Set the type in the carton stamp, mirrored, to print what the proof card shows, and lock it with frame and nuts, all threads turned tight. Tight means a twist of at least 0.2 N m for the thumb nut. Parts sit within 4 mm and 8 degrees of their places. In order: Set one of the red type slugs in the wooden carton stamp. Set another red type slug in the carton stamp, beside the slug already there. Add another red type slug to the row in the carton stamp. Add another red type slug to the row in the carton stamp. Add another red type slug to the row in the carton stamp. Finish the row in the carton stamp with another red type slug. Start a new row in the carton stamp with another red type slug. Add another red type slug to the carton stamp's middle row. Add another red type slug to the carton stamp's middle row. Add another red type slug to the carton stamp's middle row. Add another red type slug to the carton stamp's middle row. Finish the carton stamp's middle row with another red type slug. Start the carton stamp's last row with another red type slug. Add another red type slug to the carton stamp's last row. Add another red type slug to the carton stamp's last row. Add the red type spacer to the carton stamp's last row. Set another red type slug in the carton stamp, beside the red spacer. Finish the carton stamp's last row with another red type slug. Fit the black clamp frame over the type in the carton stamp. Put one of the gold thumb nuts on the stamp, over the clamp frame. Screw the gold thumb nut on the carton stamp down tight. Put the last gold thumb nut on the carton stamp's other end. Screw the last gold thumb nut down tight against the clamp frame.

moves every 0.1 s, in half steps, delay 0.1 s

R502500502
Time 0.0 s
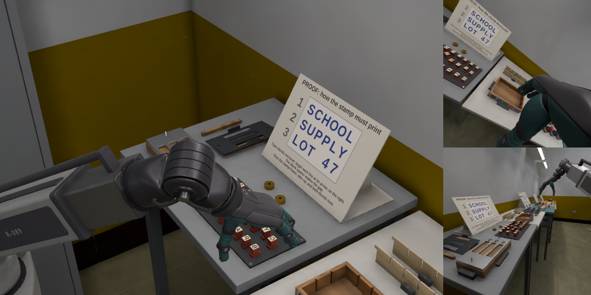C534 R510685443500600500591500541093t515490622i521603619m504605623r487605619l472601598e467647438

B495498500
B484492500
B470485500
B459479500
B457478500
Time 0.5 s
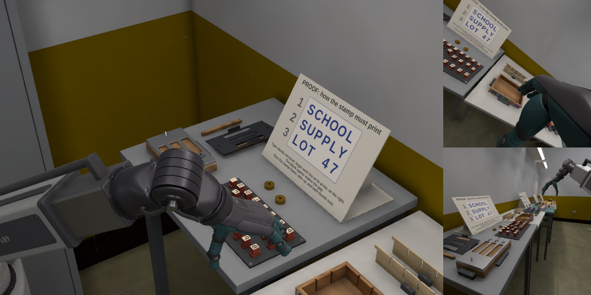C534 R504685437500600499591500541093t515490622i521603619m504605623r487605619l472601598e462647433

B462481500
B474488500
hold
hold
hold
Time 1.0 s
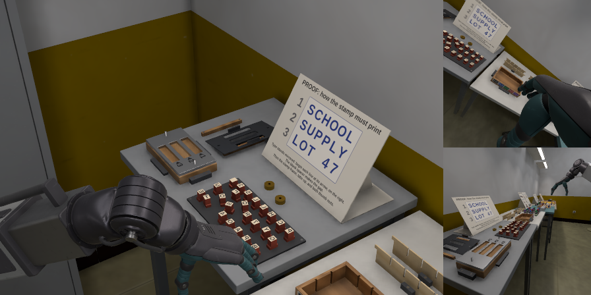C534 R495685424500600500591500541093t515490622i521603619m504605623r487605619l472601598e451647419

hold
R498498500
R502502502
hold
Re500500500
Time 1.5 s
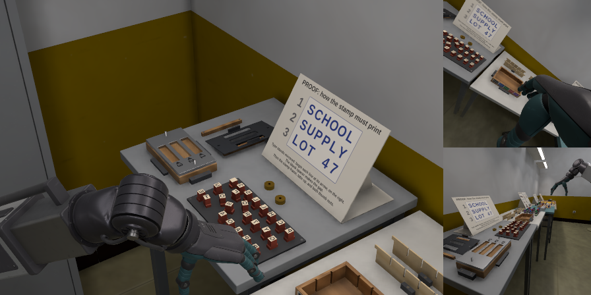C534 R495685425500600500591500541093t515490622i521603619m504605623r487605619l472601598e451647419

R502500500e498496500
Re498496500
Re500498500
Re500498502
Re500498500
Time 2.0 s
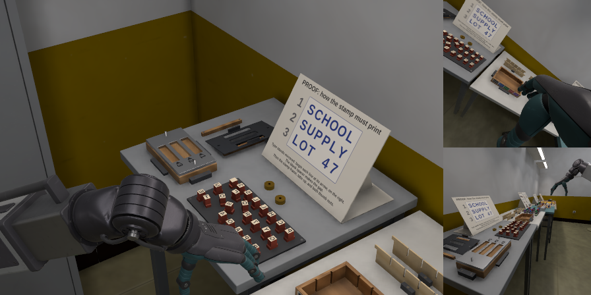C534 R495685424500600500591500541093t515490622i521603619m504605623r487605619l472601598e451647419

Re498496502
Re500496502
Re498494502
Re498494502
Re498496500
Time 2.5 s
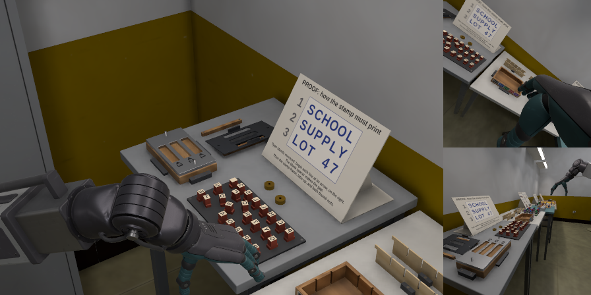C534 R495685425500600500591500541093t515490622i521603619m504605623r487605619l472601598e450645420

Re498494502
Re498494502
Re498494502
Re498494502
Re498494500
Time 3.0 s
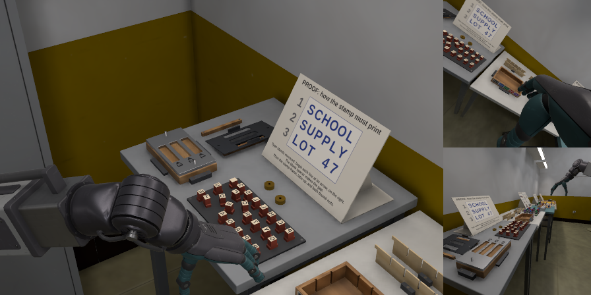C534 R495685425500600500591500541093t515490622i521603619m504605623r487605619l472601598e450644420

Re498492502
Re498492502
Re498492502
Re498494500
Re498494502
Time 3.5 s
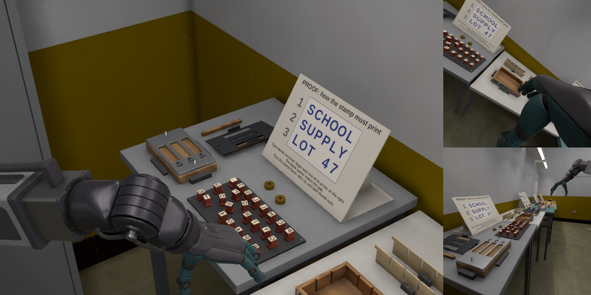C534 R495685425500600500591500541093t515490622i521603619m504605623r487605619l472601598e449642420

R504498501e500492502
Re500492502
R502498502
Re498498500
hold
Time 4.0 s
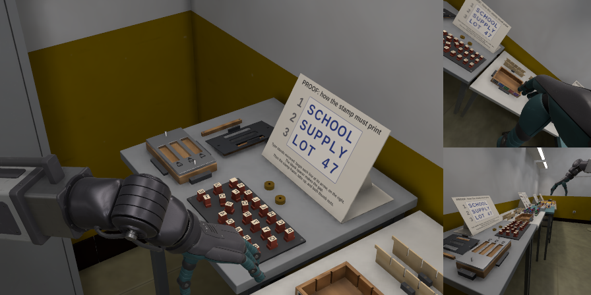C534 R495685425500600500591500541093t515490622i521603619m504605623r487605619l472601598e449641420

hold
hold
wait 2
Ri499500500m500496501r500499500
Ri497500500m500479500r500485503l500495503
Ri496500500m501449487r500456498l502473507
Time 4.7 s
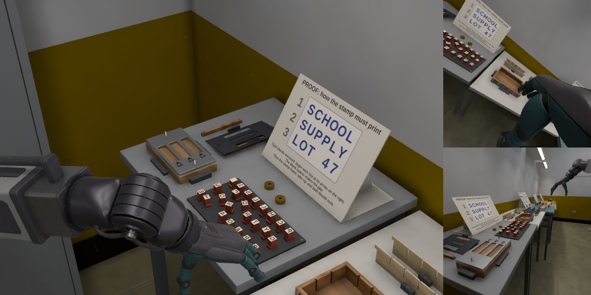C534 R495685425500600500591500541093t515490622i521603619m504603623r487604620l472601598e449640420

Ri496500500m502442471r503435474l506447497
Ri497500500m502458470r504445459l509442476
Rr504472466l507461469
Rm501494491r502492480l505483474
Rm500496493l502495488
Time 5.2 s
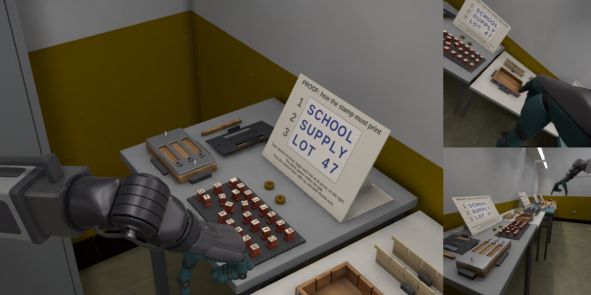C534 R495685425500600500591500541066t515490622i516603619m506539593r491533583l480535576e449640420

R504500503t500501500i500499500r500499495l502498494
R506506515t500505500i500496501m500499496l501499498
R509512532500498500500t500508500i500493502
R516518555t500510500i500491503
R523524576500496500500t500511500
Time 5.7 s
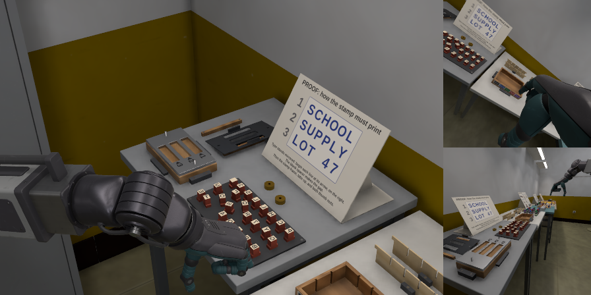C534 R496687429500600500591500542056t515496622i516598620m506536587r491532578l482532571e449641423

R527530593500494500500t500511500i499494501
R529532603500494500500t500511500i499493501
R531534608502494500500t500509500i500492501
R531536608502494500500t500507500i500492501
R530536610500494500500t500505500i500491501
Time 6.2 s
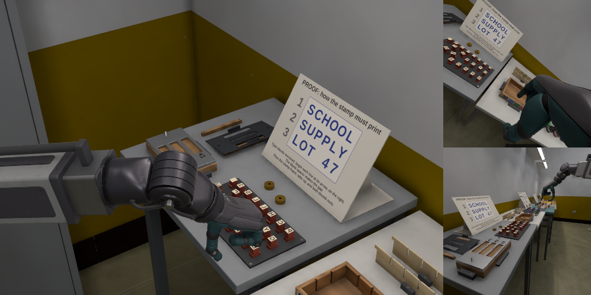C534 R503695454499600500589501546034t515512622i515586622m506537587r491532578l482532571e455647441

R530536610500494498500t500504500i500490500
R532534610502494498500t500504500i500489500
R531534608502494500500t500505500i500491500
R528532595t500506500i500496500
R523528580502496498500t500507500i500495500
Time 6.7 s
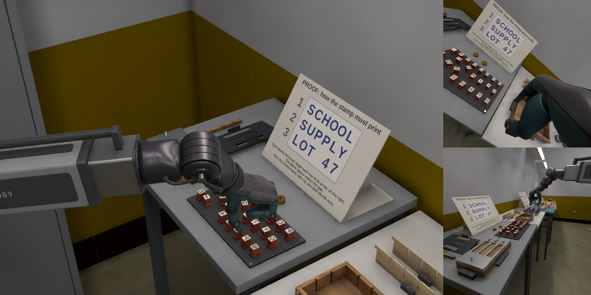C534 R511704482499600499586501551020t515519622i515572623m506537587r491532578l482532571e463655463

R518518557502496498500t500507500
R513512536t500504500
R507506519t500501499i500497499
Rt500502500i500499500
hold
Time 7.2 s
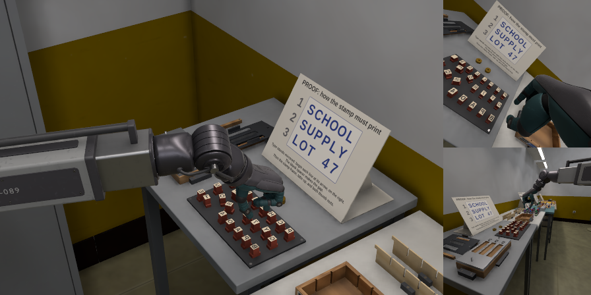C534 R514708493500600500585500552011t515526622i515566623m506537587r491532578l482532571e467658473

Ri500501500
hold
hold
hold
R502500498
hold
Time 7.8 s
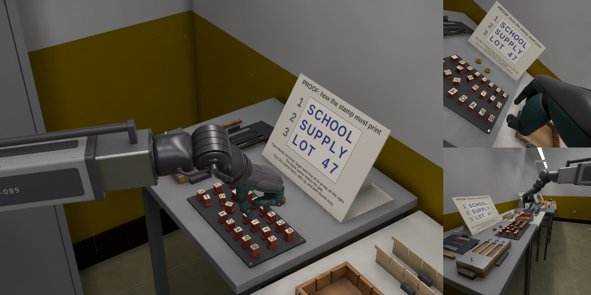C534 R514708493500600500585500552009t515528622i515567623m506537587r491532578l482532571e467658473

hold
hold
R502508514
R500514530
R497524550
R495530564
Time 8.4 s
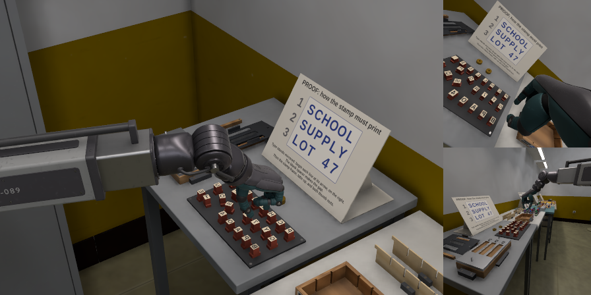C534 R514709496500600500585500552009t515528622i515567623m506537587r491532578l482532571e467660476

R494538580
R493540588
R493542592
R493544592
R493542592500500500500
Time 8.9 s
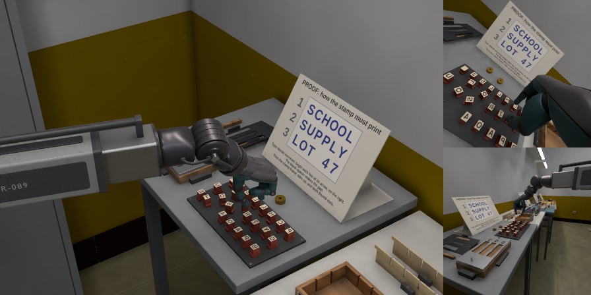C534 R512719517500600500585500552009t515528622i515567623m506537587r491532578l482532571e466667493

R493542590
R494536580
R494532566
R495522546
R498514528
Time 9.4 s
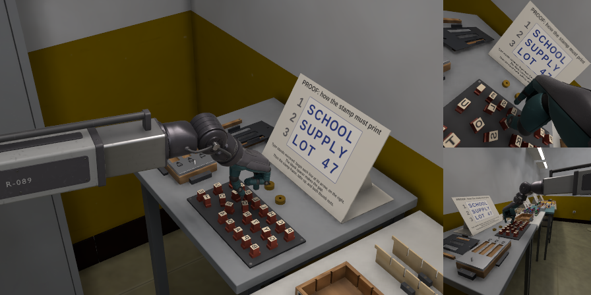C534 R510729538500600499585501552009t515528622i515567623m506537587r491532578l482532571e466676511

R500506514
hold
hold
hold
R502506500
R502512500
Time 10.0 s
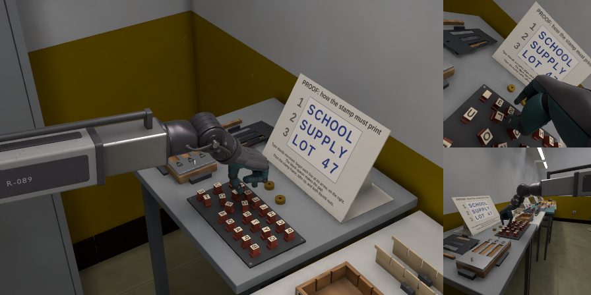C534 R510731542500600500585500552009t515528622i515567623m506537587r491532578l482532571e465677515

R502516500500498500500
R502518500
R500516500
R500514498
hold
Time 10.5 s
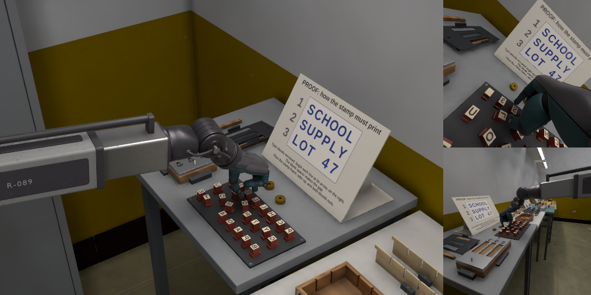C534 R510734543500600500585500553009t515528622i515567623m506537587r491532578l482532571e466681515

R502504498t500502499i500502500
R502502500t500506500i500498500
R502502500i501494500
Ri501492499
Rt500504500i500497500
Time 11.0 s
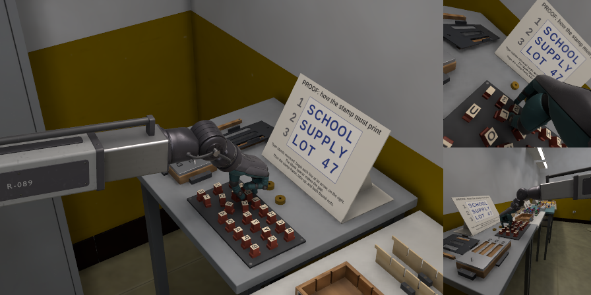C534 R510736543500600500585500553004t515532622i516565623m506537587r491532578l482532571e466682515

Rt500501500
Rt500505498i500496499m500499499r500499499l501500499
Rt501510496i502489498m500498496r500499496l501499497
Rt501514494i502485496l502499496
Rm500498496r500499496l502499496
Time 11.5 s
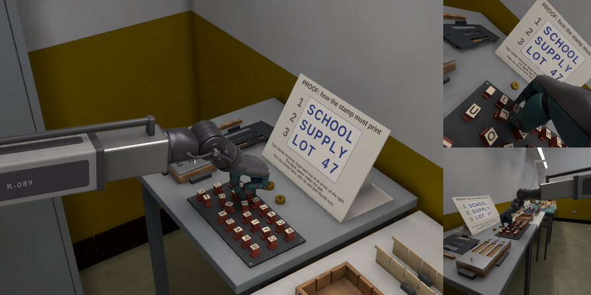C534 R510736543500600500585500553000t515535622i516562622m506535584r492531576l482532569e466682515

Rt501514495i502484496m500498496r500499496l502500496
Rm500498496r500499496l501499496
Rt502515495m500499496r500499496l501499496
R500488498t502514495i502488497m501499496r500499496l501499496
R500472500t502513496i502491498m501499496r500499496l501500497
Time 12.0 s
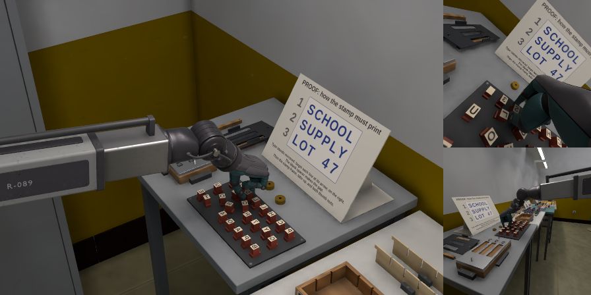C534 R510736543500600500585500553000t515534622i516559622m506533578r492530571l483530562e466681515

R497460506t501511497i501494499m500499496r500499496l501500497
R492456513t501509497i500495499m500499496r500499496
R480466527t501508497i500496499m500500497l500501499
R467484544t501507498i500496499m500501499r500501498l500501501
R459496559t502508498i501495499m500501501l500501502
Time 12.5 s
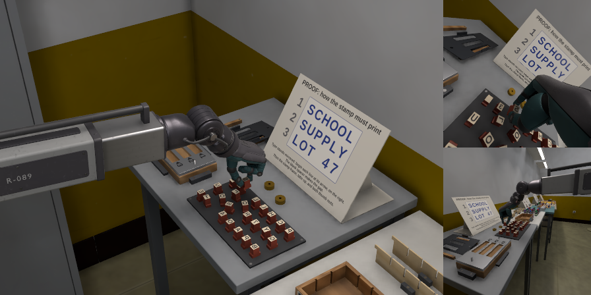C534 R506726547500600500585500553000t515534622i516561622m507532573r492528567l483530558e462674519

R451500570t502510497i501491498m500501501
R447500575t502514495i502487497m500500499r499500497l501500500
R447496575m500500498
R447486573t501512495i501489497m500500497r500500496l500500499
R447476573t501511496i501491498
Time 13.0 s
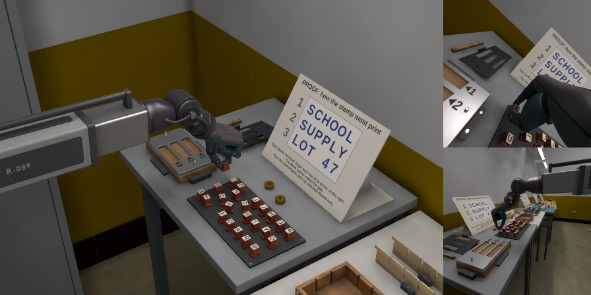C534 R494726564500600500585500553000t515534622i516560622m507533572r492529566l483531558e452673532

R447478575t501510496i501492498
R447486573t501510497i501493498l501500500
R454494564t501509497
R462498551t501510497i501492498
R475504535t502514495i502487497
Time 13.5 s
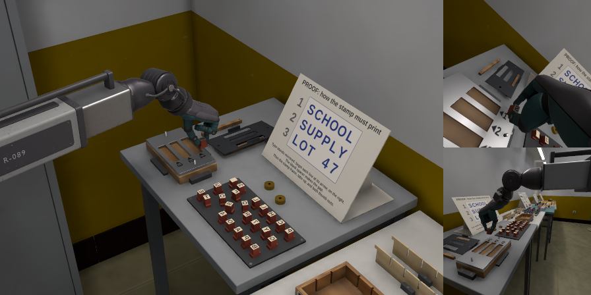C534 R480722584500600500585500553000t515535622i516561622m507533571r492529564l483531557e439670550

R487506518t502515494i502485496
R497508508
R500508502i502487496
R502506498t502513495i502489497
Rt501512496i501491497m500500499
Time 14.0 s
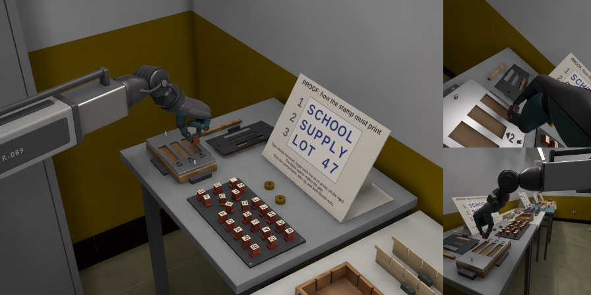C534 R477723588500600500585500553000t515534622i516560622m507533570r492529564l483531557e438671552

Rt501513496i502488497
Rt501515495i502485496
R502502498502502500500t502515495
R505514495502504498500i502486496
R510524489505506493500t502513495i502490497
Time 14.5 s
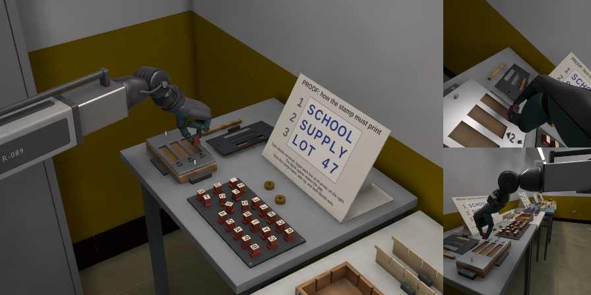C534 R477724588500600500585500553000t515534622i516560622m507533570r492529564l483531557e438672552

R506522489508504487500t502510496i501493498
R499514492513502484500t501508497i501494499m500500501
R495510493513500480500t501510496i501489497r499500499l501500501
R495508495511500479500t502514495i503484496
R495506495508500487500
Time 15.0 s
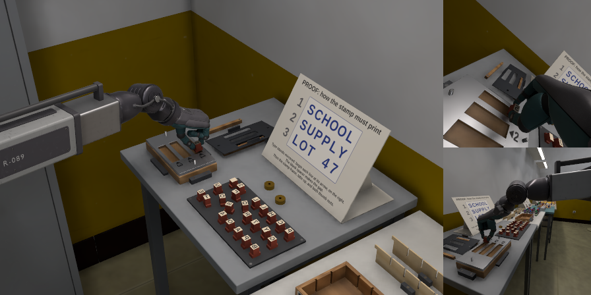C534 R477728586514599509585483550000t515535622i516561622m507533571r492529564l483531557e431681546

R497504495502500498500t502515494m500500499
R503506496495500509500t502514495i501488497
R508506499489500519500t502512496i500490498l501500500
R512508502484500524500t501510497i500492498
R512506504484500524500t501509497i500493498
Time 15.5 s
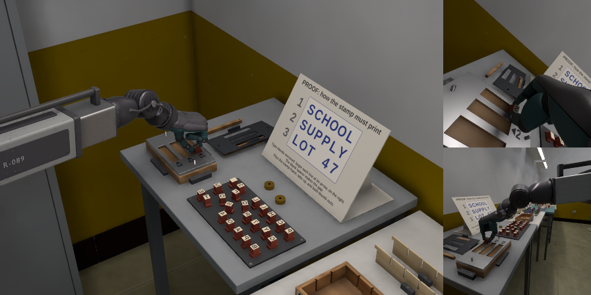C534 R477730586511599507586486550000t516534622i517560622m507533570r492529564l483531557e433680547

R508504501491500517500t501509497i500495499m500500501l501500501
Rt501508497m500500502r500501500l501500502
Rm500500503r500501501l501500503
Rt501509497i501493498
Rt501508498i501494499m500500501l500500501
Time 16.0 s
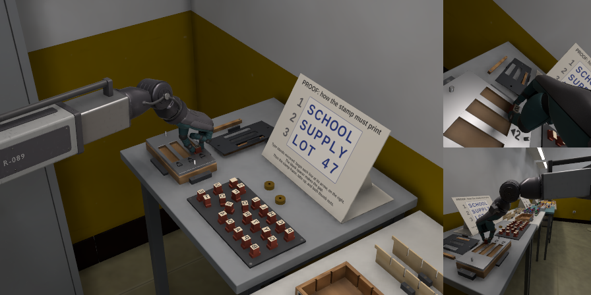C534 R478731586499600501586500550000t516534622i516561622m507533572r492529565l483530558e439678551

Rt500502499i500498499m500500499r500500499l500500499
Rt500499500i500499500
Ri500499500
Rt500499500i500501500
Rt500499500
R500500498t500497500i499503500
R498500498t500493500i499507501m500501503r500500503l500500503
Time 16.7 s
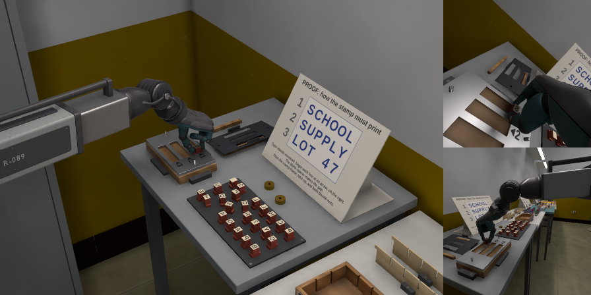C534 R478731586500600501586500550000t515532622i516563622m507533572r492530565l482530557e439678551

R499500496t500491500i499507501m500502506r499500506l501499505
R497498495m499502510r499500504l500501508
R497498495t500498500i500502500m499501505r499500503l500501505
R497500495m500501503r500501503l500501504
Rm500501503r500501503
